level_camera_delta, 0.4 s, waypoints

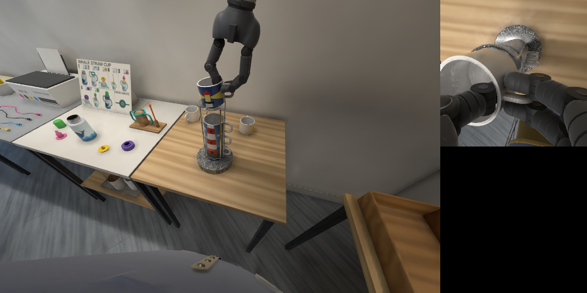R 16 192 437, -16 99 4, 95 16 -28, 0, tips 0 -18 177, 15 -1 169, -15 0 168. Camera 1330, 0 72 70, 100 0 0

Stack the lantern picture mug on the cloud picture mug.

R503518499502500510500t500516494i500488492m500488493
